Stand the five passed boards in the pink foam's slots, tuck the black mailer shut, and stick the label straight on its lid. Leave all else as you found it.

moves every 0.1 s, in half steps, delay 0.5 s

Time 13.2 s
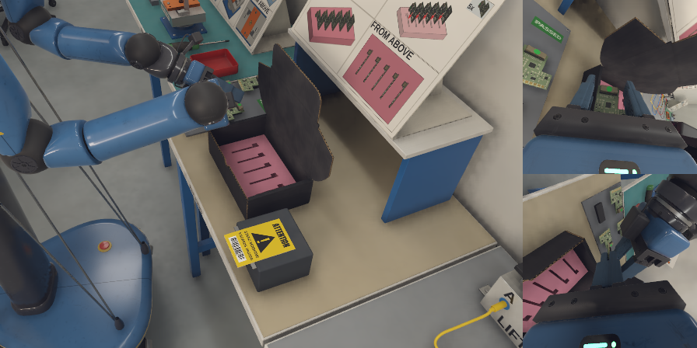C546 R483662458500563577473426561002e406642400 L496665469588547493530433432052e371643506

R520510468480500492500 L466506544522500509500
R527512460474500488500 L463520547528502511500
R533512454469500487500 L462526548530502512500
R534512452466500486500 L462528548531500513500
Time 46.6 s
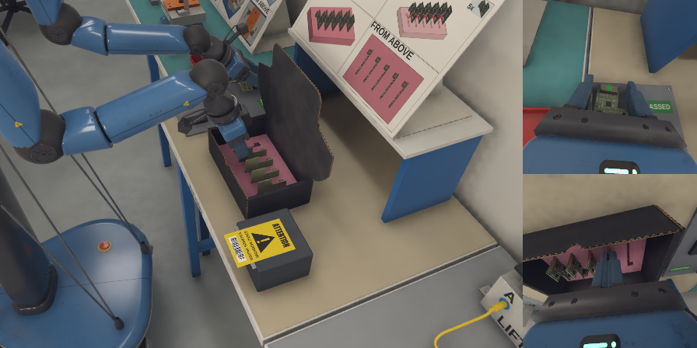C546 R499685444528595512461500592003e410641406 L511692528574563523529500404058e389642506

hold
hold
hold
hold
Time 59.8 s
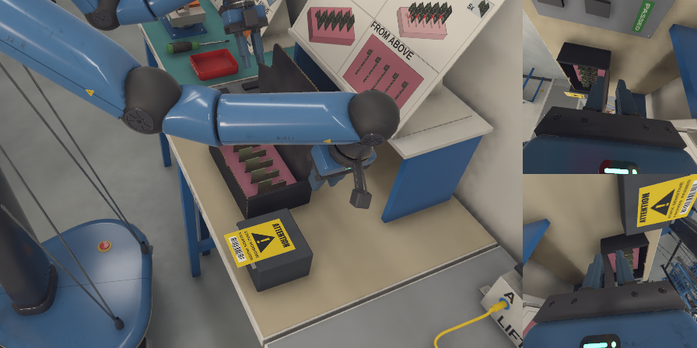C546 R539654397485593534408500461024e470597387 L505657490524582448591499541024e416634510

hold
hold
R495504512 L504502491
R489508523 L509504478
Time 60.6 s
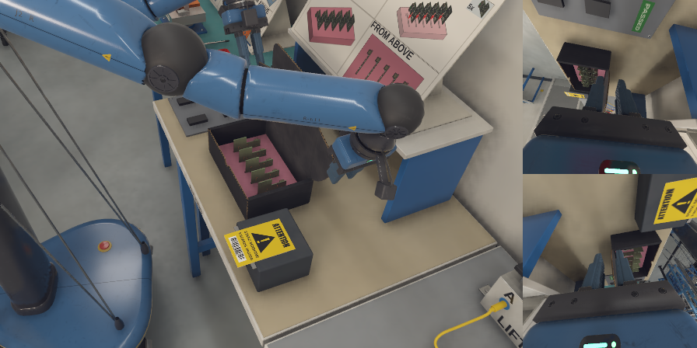C546 R545654400485593535409501459024e474590389 L505657490524582448591499541024e416634510

R493502513 L504502487
hold
R498500501
R500500500500502500476 L500500500500500500476
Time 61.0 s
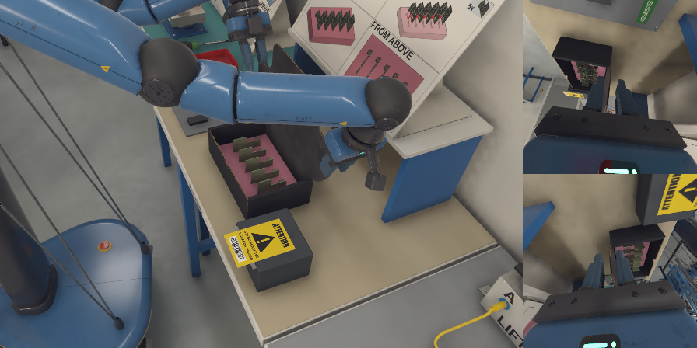C546 R541657408485593534409500459024e470599393 L508659483524582447591500541024e418633507

R500500500
hold
hold
hold
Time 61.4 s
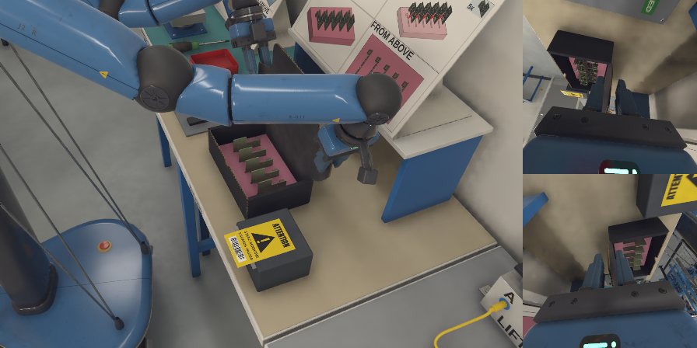C546 R540658410485593534409500459024e469600394 L509659480523582448591500541024e418633507

hold
hold
hold
L498498501500498500500
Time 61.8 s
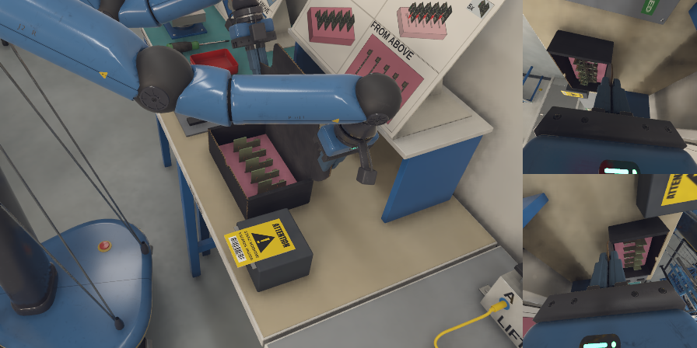C546 R540658410485593534408500460006e469600394 L509660480523582448591500541006e418633507

R497498499500506500500 L496498500500492500500
R495500498500516500500 L494498496500484500500
R489500496500526500500 L490498494500474500500
R485498496500534500500 L487498493500468500500
R483498497500536500500 L487498491500466500500
R484500499500536500500 L488500490500464500500
R485500501500536500500 L489500487500464500500
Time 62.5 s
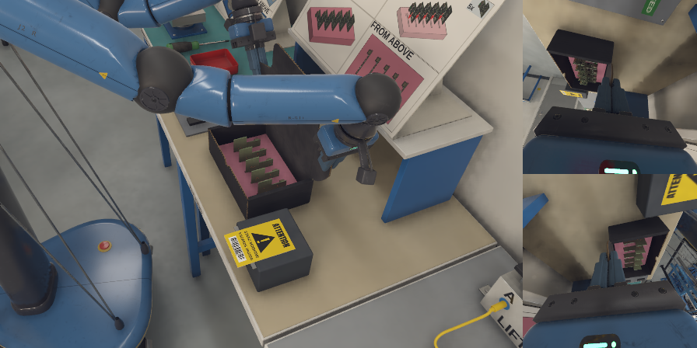C546 R540658410486593534407500463006e467603394 L509660480526582449589500545006e416634506

R486500503500536500500 L491500487500464500500
R486500503500534500500 L493500486502464499500
R485500505500534500500 L493500486502464499500
R485500505500536500500 L493500486500464500500
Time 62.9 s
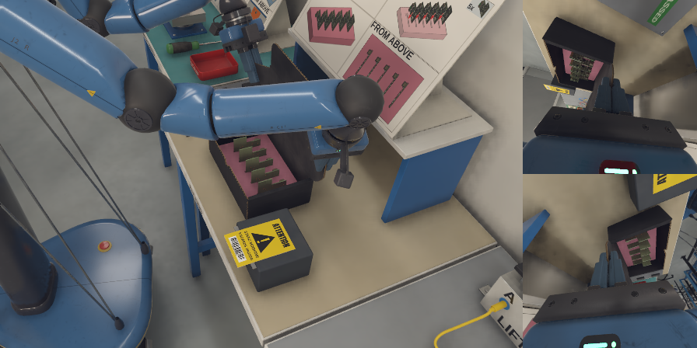C546 R537657409496593537401500488006e459613393 L506659479537582456576501565006e408637504

R486500507500536500500 L492500484500464500500
R487500509500536500500 L494500483500466500500
R487500509500536500500 L496500484500466500500
R487500509500534500500 L496500484500464500500
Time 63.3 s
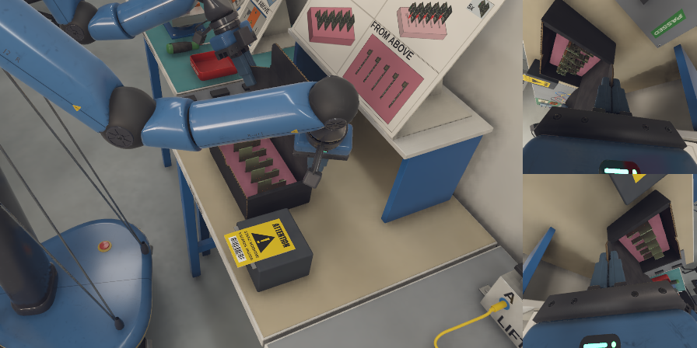C546 R534657409506593537401500515006e452621393 L504659476548582469554500584006e401640502

R489500510500534500500 L498498483500464500500
R489500510500536500500 L500498482500466500500
R489500510500536500500 L500500482500466500500
R490500512500534500500 L501500484499464498500
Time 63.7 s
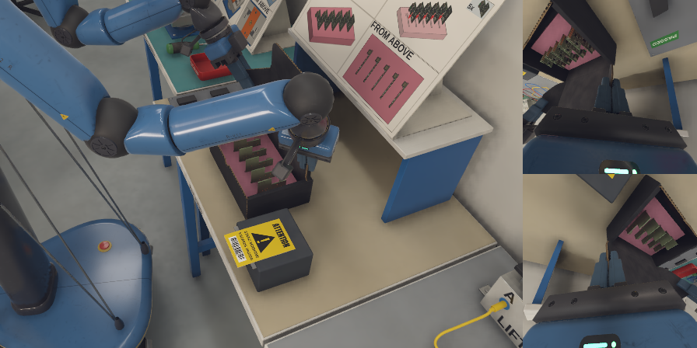C546 R531658410516593534410500543006e444627395 L503660473555582483529500596006e398640499

R491500513500536500500 L501498484499464498500
R488500513501536497500 L501498484501466497500
R487502511502534495500 L500502482502468495500
R486506507506530490500 L496506482503470487500
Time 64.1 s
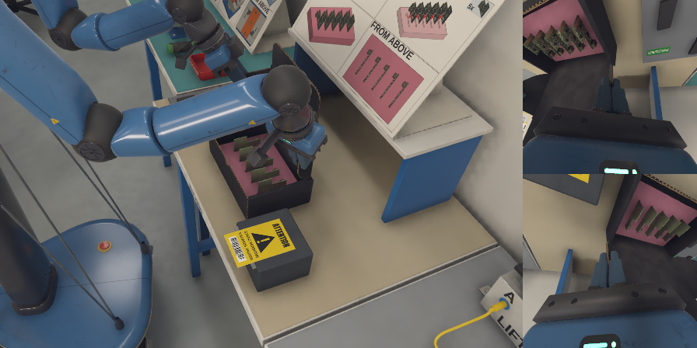C546 R528658412525593528425500566006e438631397 L502660470557582499502500600006e399640496

R481508503510524484500 L492508484506474481500
R478512500513518476500 L486512485508482476500
R479516497513512471500 L484516486511488472500
R479518495513506469500 L483518488513494469500
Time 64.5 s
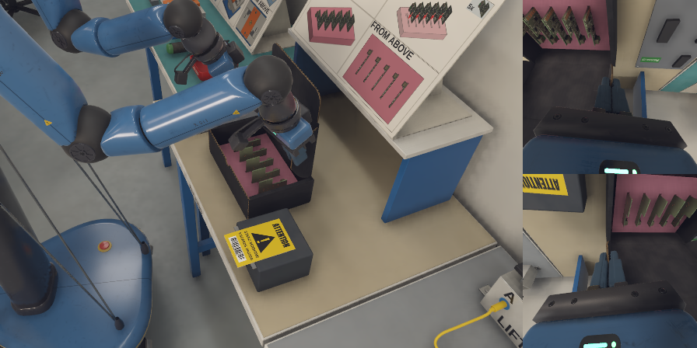C546 R526658414533592521446500584006e432634400 L502660467557581515474500597006e402638491

R480520492515500468500 L483520493515500468500
R482522491514498466500 L484522495515502468500
R485524492513496467500 L486524494516504470500
R485526492510494466500 L487526497517506471500
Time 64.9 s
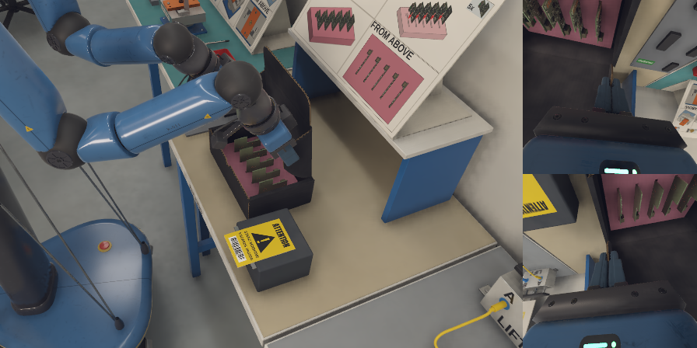C546 R522660415549584521461499592006e416640399 L500662463565570530457501590006e397639490

R487526491508494467500 L488526499518506473500
R490522494507494474500 L491522500514506479500
R495514494504494482500 L493516499511506486500
R498508496502498490500 L496508500505504493500
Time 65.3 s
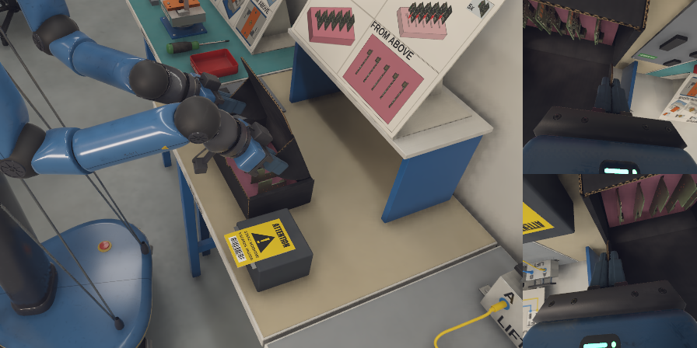C546 R518665413568567530461499592006e398643398 L497666462580547537457501590006e389641492

hold
hold
R500500500498500501518
hold
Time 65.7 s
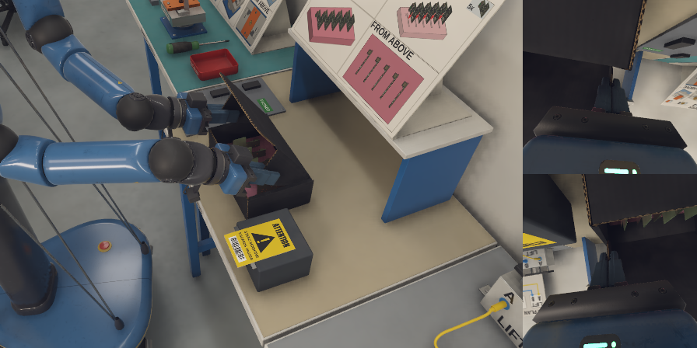C546 R515669411580548537457502590006e389643398 L495671461589526538461498592006e386642494

hold
hold
hold
hold
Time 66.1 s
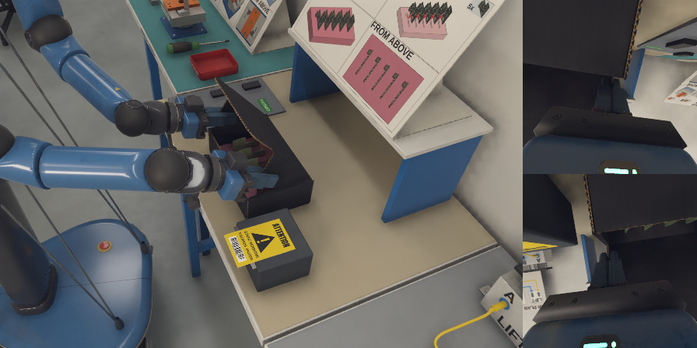C546 R515670411581545538457502590006e388643398 L494672461590524537462498593006e386642495

hold
hold
R499498498
R490492494
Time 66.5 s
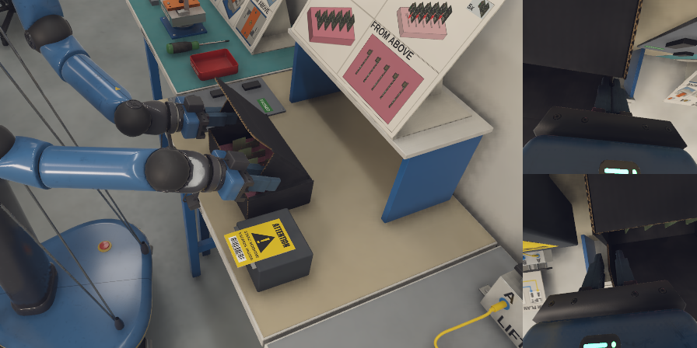C546 R515670411581546537457503590024e388643398 L494672461590524537462498593006e386642495

R477486489
R463478480498498501500 L500502500500500500500
R456468475495492498518
R470462470481482498500
R487462469465470497500
R504460469452460497500
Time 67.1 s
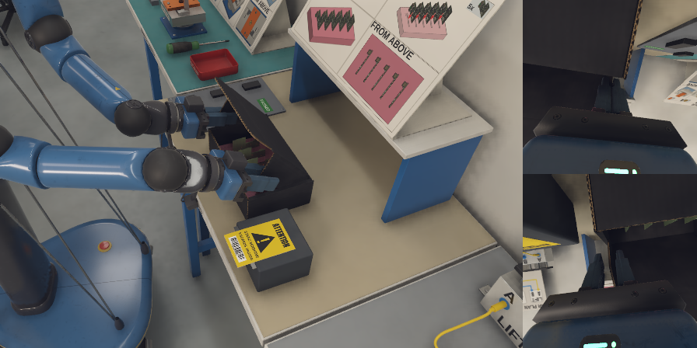C546 R513669410581546537457503590024e386643399 L494672461590524537462498593006e386642495

R516458470443452497500
R526452476440448496500
R532446488442450496500
R539436507442450496500
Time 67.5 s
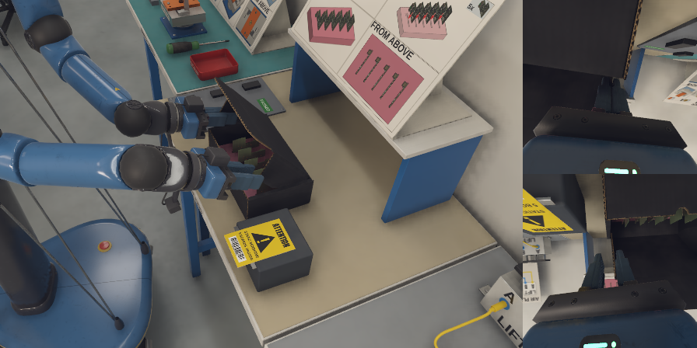C546 R506661403576550541445516582029e385643400 L494672461590524537462497593006e386642494

R545430522443452497500
R540436536447456497500
R526448547452460497500
R500466563462468496500
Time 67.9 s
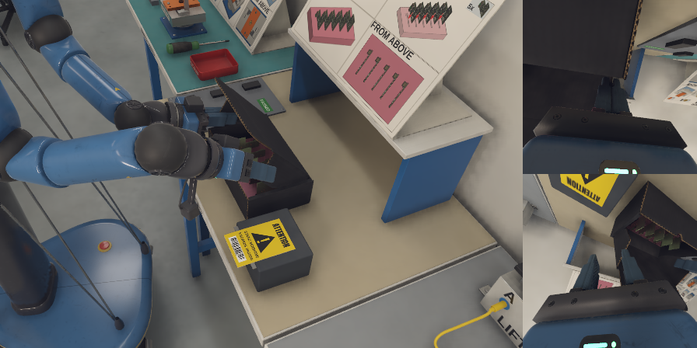C546 R511650398562567541422547542042e403642395 L494672461590524537462498593006e386642494

R475484580472476498500
R461496587479482499500
R458498590484486499500
R458500590488490499500
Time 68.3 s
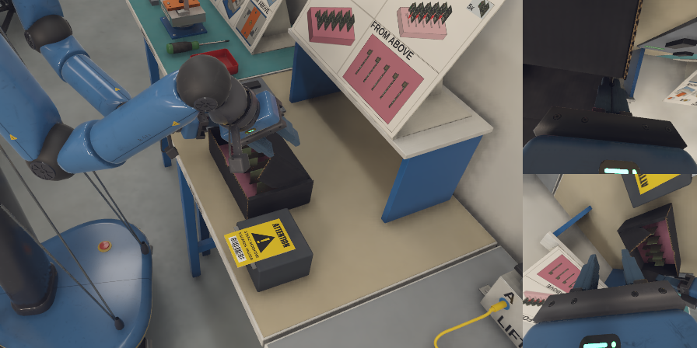C546 R519636406552580530418556491042e425637395 L494672461590524537462497593006e386642494

R458502590
R457502589500498500500
R459504579
R460512558
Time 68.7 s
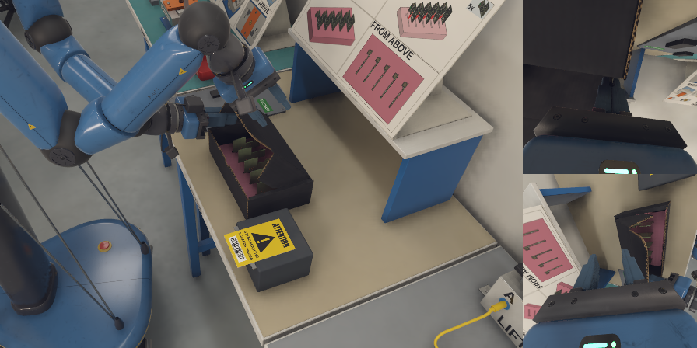C546 R511634425549584523422554469042e423638402 L494672461590524537462497593006e386642494

R463518534
R470524511
R474530497
R481534494
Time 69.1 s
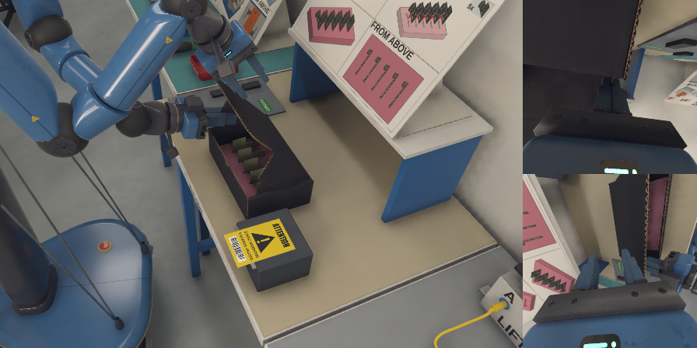C546 R502635444549585522423553466042e418639409 L494672461590524537462497593006e386642494

R486542494
R495548498
R503548501
R509542504
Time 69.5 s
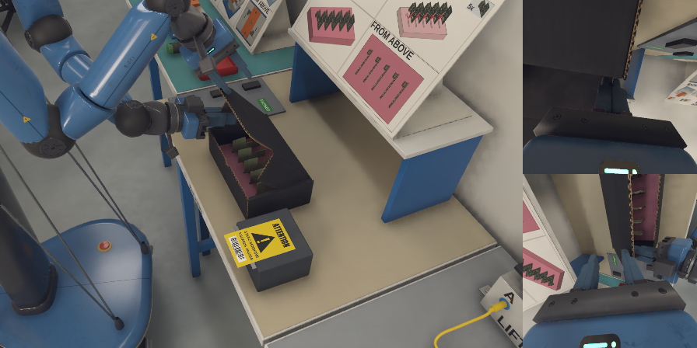C546 R495640448549584522423554466042e411641407 L494672461590524537462497593006e386642494

R512538505
R514530506
R514524506
hold
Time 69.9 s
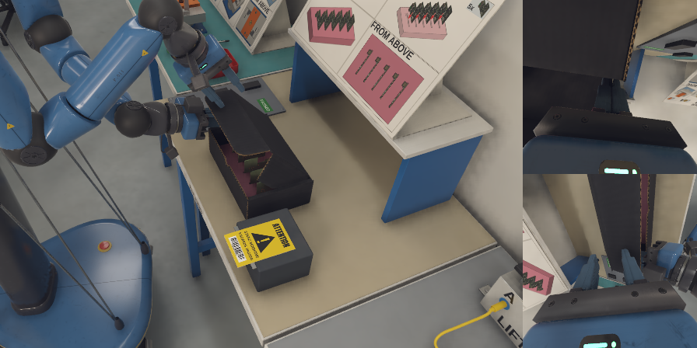C546 R493648447549585522423553466042e404642404 L494672461590524537462497593006e386642494

R503502501
R497490499
R495482498
R497480499
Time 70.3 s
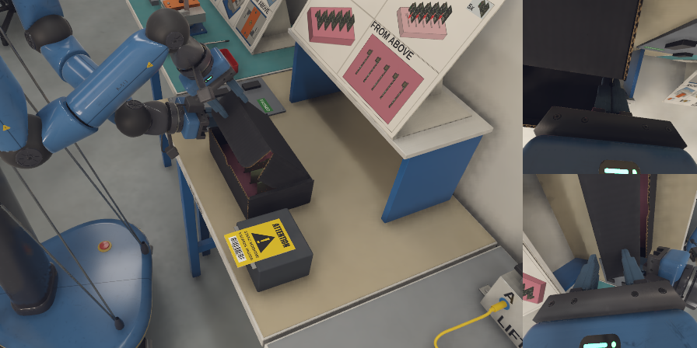C546 R495654448548585522423553466042e404642404 L494672461590524537462498593006e386642494

R500484500
R503490501
hold
hold
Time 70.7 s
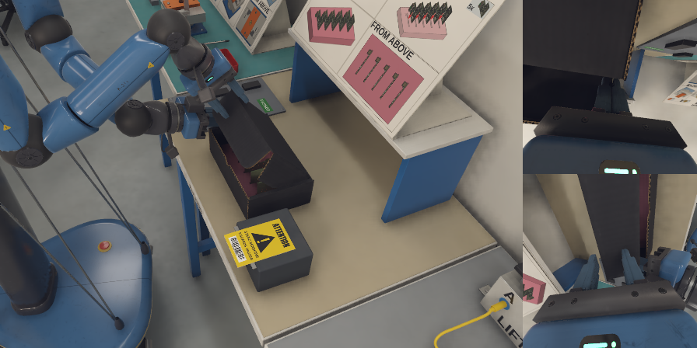C546 R494653448548585522422553466043e404642404 L494672461590525537462498593006e386642494

hold
L497500499502500499518
hold
hold
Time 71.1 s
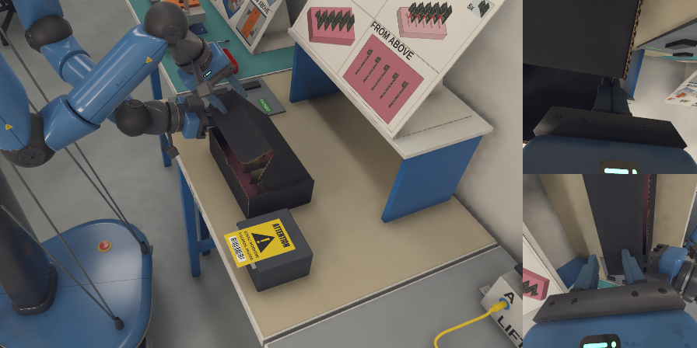C546 R494650448548585522422553466043e405642404 L494672461590525537462498593006e386642494

hold
L501500502
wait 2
L500500500
L495498498498500501500
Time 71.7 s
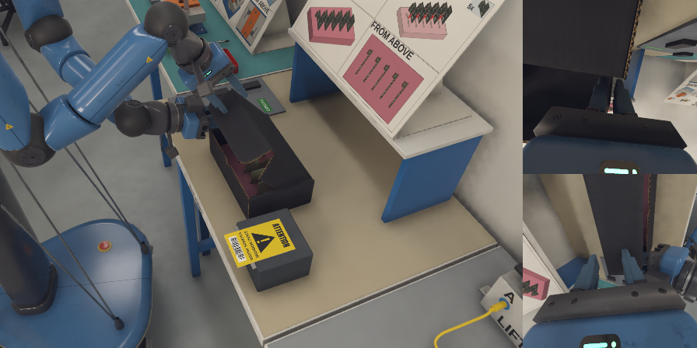C546 R494650447548585522423553466042e405642404 L494672461590524537462497593024e386642494

L484496495496502502500
L470492488496502504500
L455488482496504509500
L453486486495510512500
L462488496494516514500
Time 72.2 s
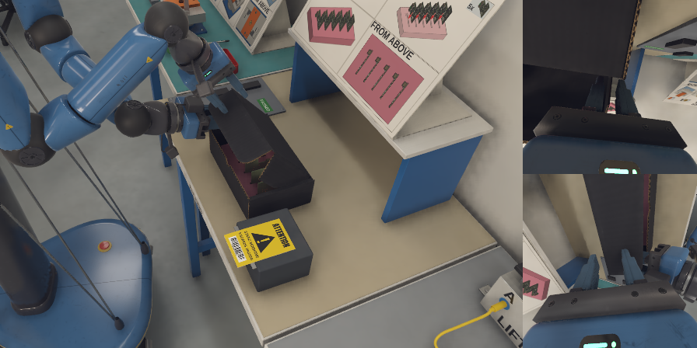C546 R494650448548585522423553466042e405642404 L494672461590524537462497593024e385642495

L477490512495522516500
L490494525496528518500
L498496532497532517500
L501494533497534517500
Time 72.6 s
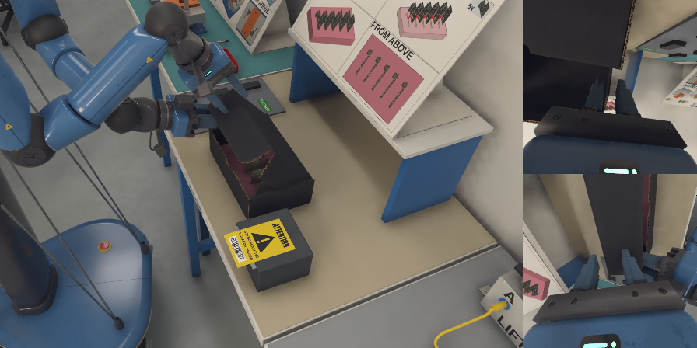C546 R494650448548585522423553466042e405642404 L486670458589530533465499594024e380643499

L507496532497536517500
L518498531499536516500
L530502532503536514500
L542506530504536512500
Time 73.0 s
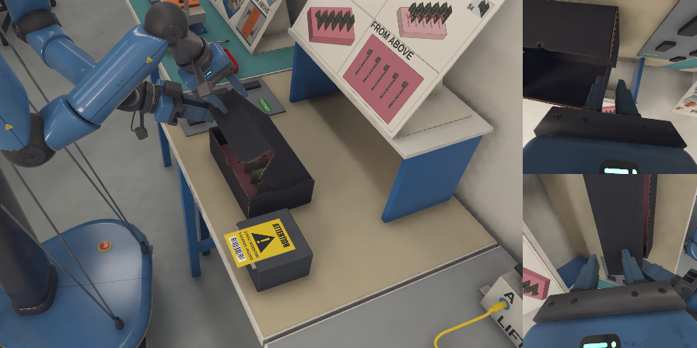C546 R494650448548585522423553466042e405642404 L482668462589543515484499599024e370643509

L551508530503536510500
L552510532505536511500
L551510530505538511500
L551510530504538512500
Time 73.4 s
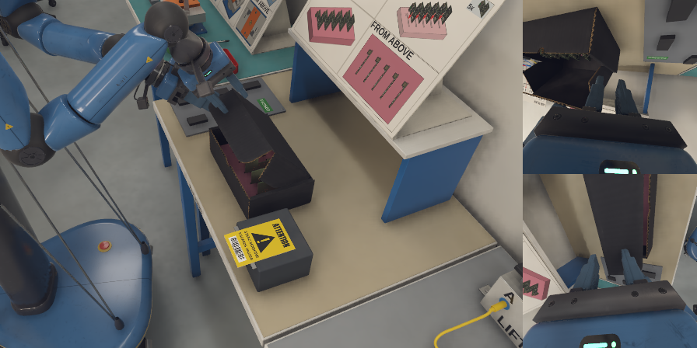C546 R494650447549585522423553466042e405642404 L484667469584554491511500599024e364642509

L555512526504538509500
L560516517504538509500
L566520507506538508500
L571526494505538506500
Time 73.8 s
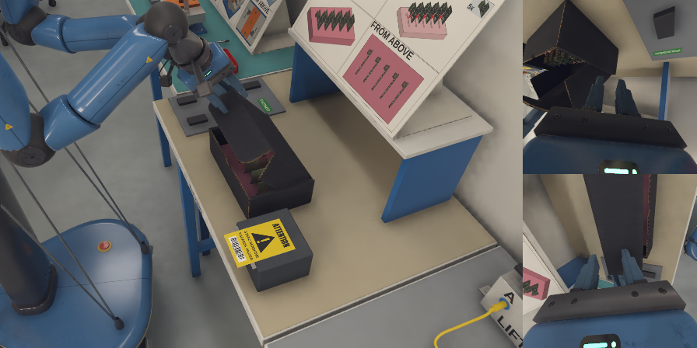C546 R494650447548585522423553466042e405642404 L495669476573561471538499593024e376643504

L565526479504536504500
L554522464504534504500
L538518452504530503500
L529512445503526501500
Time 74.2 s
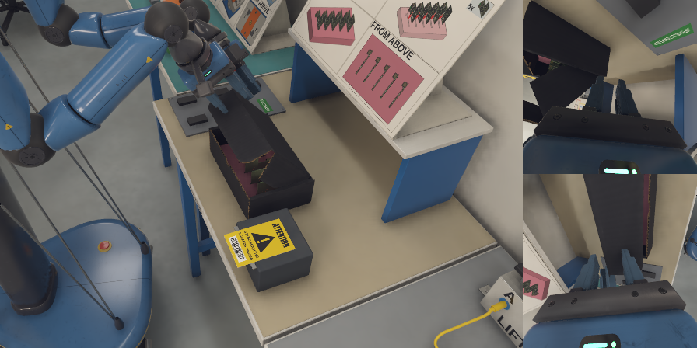C546 R494650447548585522423553466042e405642404 L508673481557567453563500577024e399640506

L520508450500520500500
L513504464500514500500
L508502480500508500500
L504500494
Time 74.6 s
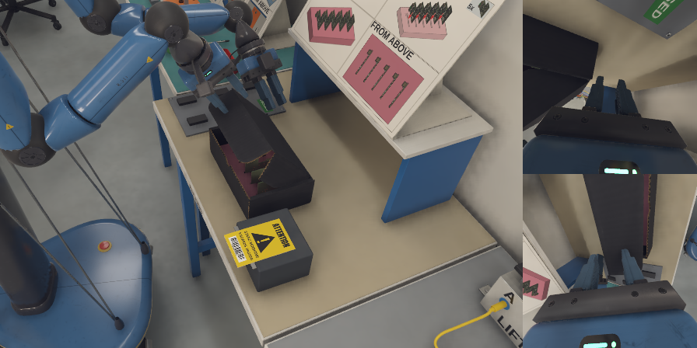C546 R494650448548585522423553466042e405642404 L522678475540570441582500557024e420631506

hold
hold
L496500500502500499506
L493502499
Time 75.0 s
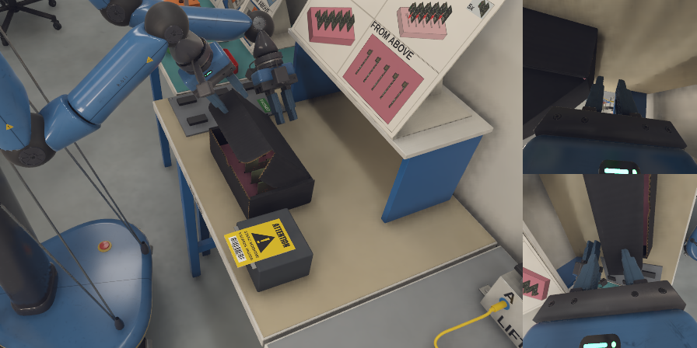C546 R494650448548585522423553466042e405642404 L526680466532570436589500545024e429626504

R500504500 L492502497
R500508500 L492500497
R500516500
R501522502
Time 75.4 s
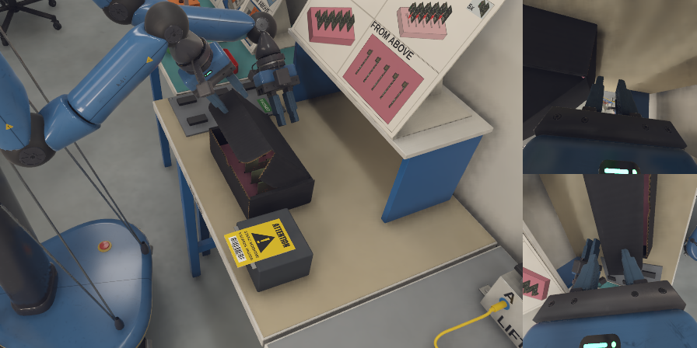C546 R494650448548585522423553466042e405642404 L526680465531571437590500544024e428626504

R501524502499500498500
R498526501501500497500 L500500500
R498528501502500495500
R500526500503500492500
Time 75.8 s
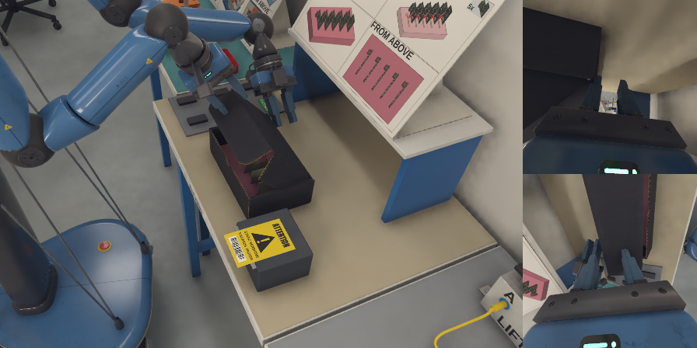C546 R494652447548585522423553466042e404642404 L525680465532571437590500544030e427627504

R501526502506500490500
R501526502507500487500
R501526502508500485500
R501524502509500482500
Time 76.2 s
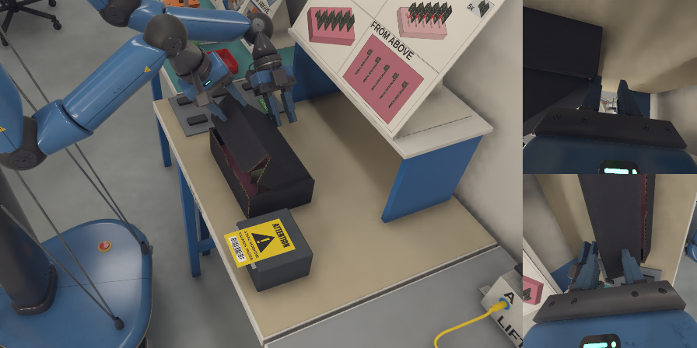C546 R494657447550584522424555466042e400643402 L524680465532571437590500544030e427627504

R498522501507500483500
R498522501506500486500
R501516502504500491500
R501510502504500494500
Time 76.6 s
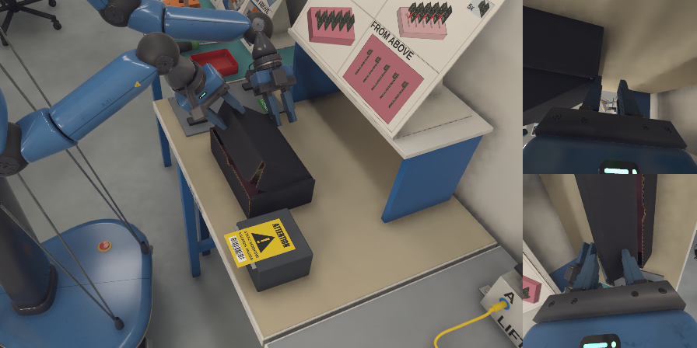C546 R493662447558578526429563468042e392643398 L524680465532571437590500544030e427627504

R503506501
hold
hold
R503506501501500497500
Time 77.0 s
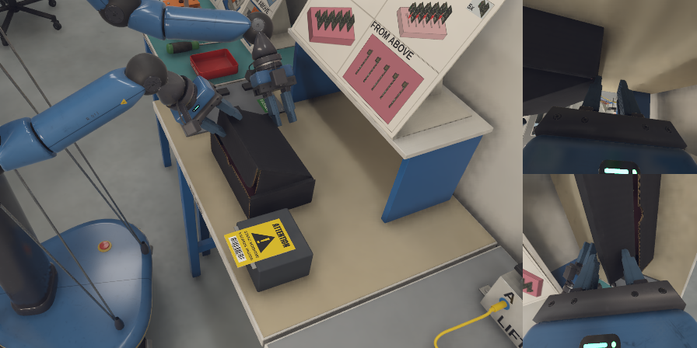C546 R492666447565571529435571471042e385643395 L524680465532571437590500544030e427627504

R503508501503500496500
R500512500502500495500
R497516499502500495505
R495516498500500500500
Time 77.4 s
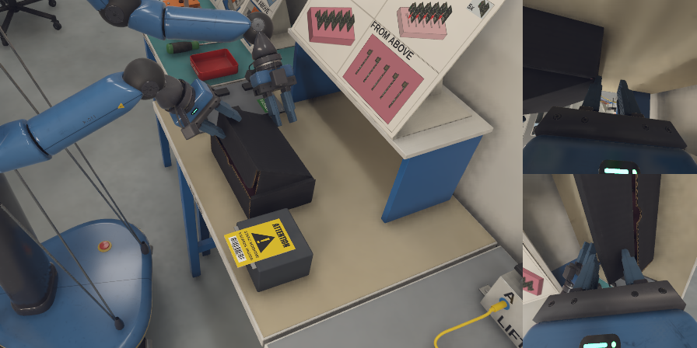C546 R492666447566570529436572472042e384643394 L524680465532571437590500544030e427627504

R494516496497500508514
R491516496493500517500
R490516494489500523500
R486522494491500522500
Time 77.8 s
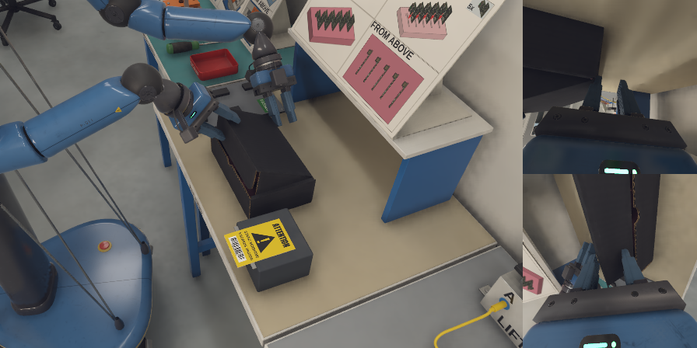C546 R492669447568567530439574472042e382643393 L525680465532571437590500544030e427627504

R486528494493500517500
R488532495495500512500
R491530496
R495530498
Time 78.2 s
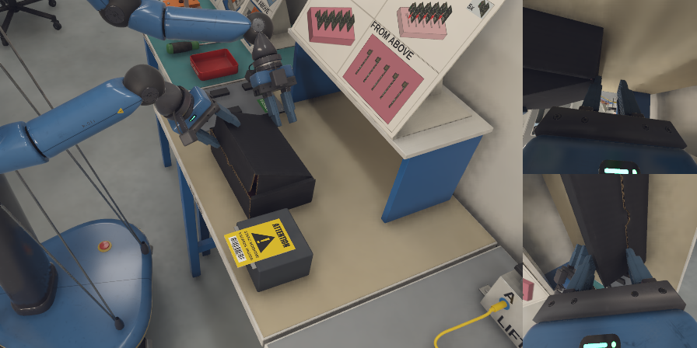C546 R490672446560576527431565469057e385643394 L524680465531571437590500544030e427628504

R497530499
R497526499
R497520499 L500500500
R500506500
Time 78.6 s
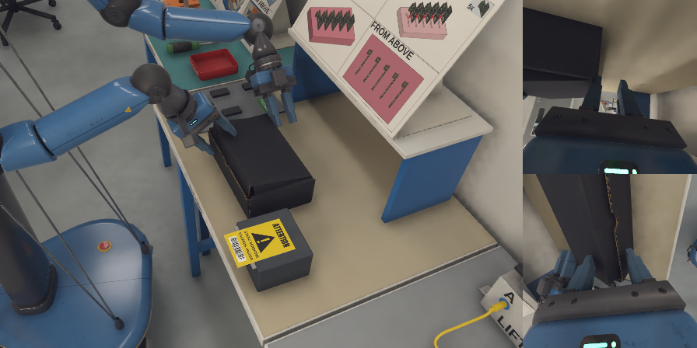C546 R487678445553581524426558467057e386643395 L524680465531571437590500544030e427628504

R503496501
R505484502499500503500
R509472504
R513474507
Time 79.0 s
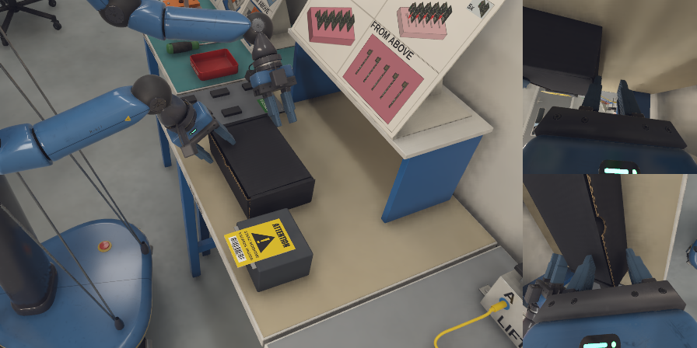C546 R487683444553581524426559467057e385643394 L524680465532571437590500544030e427627504

R515482508
R515492508
R517498507
R516498505
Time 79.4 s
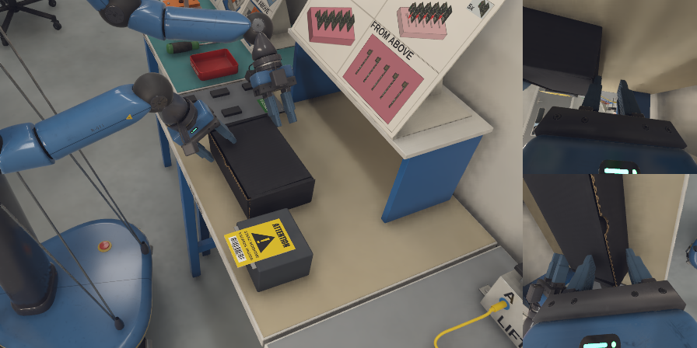C546 R488680445552582524425558467056e386643395 L524680465532571437590500544030e427628504

R511500504
R506500504
hold
hold
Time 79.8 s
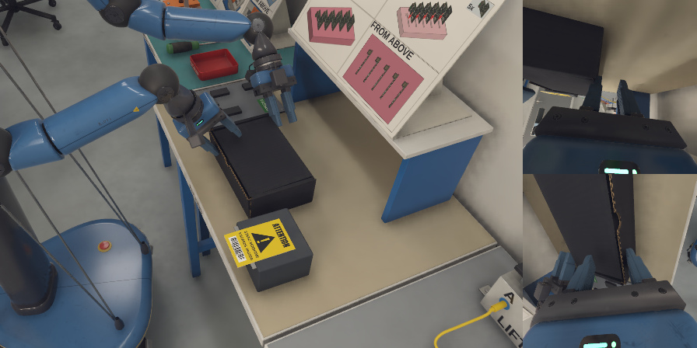C546 R491678446552582523425557467057e390643397 L525680465532571437590499545029e427627504

R499498498 L499500498
R492494493 L503500501
R489484479 L506494504
R488476459499500498473 L506484508
R496468437501502497500 L499472507
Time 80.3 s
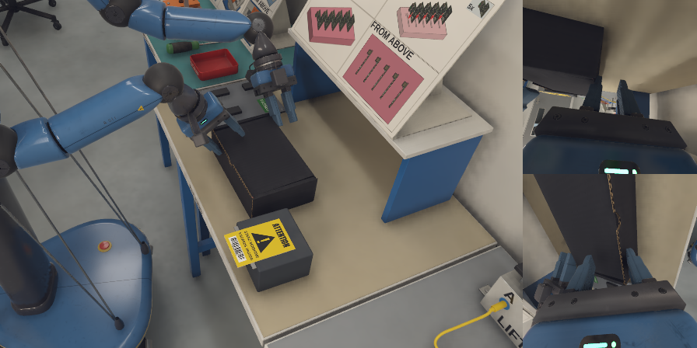C546 R492678447552582523425557466057e391643398 L525680465532571437589499545029e427627504

R502466423 L494464505500500500470
R501474412502502495500 L484466499503500501500
R498482407503502492500 L478472491503498501500
R497486405503502492500 L470478481503496501500
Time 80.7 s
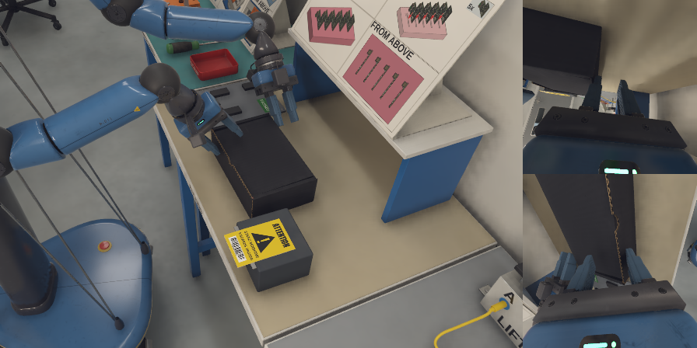C546 R490676443552582524425557467056e388643396 L526679466531571437590500544030e428627504

R495488404503502492500 L464484478504496503500
R495488404503502492500 L463488476504496503500
R496492403503502492500 L469490478504494503500
R500502406501502493500 L476492483
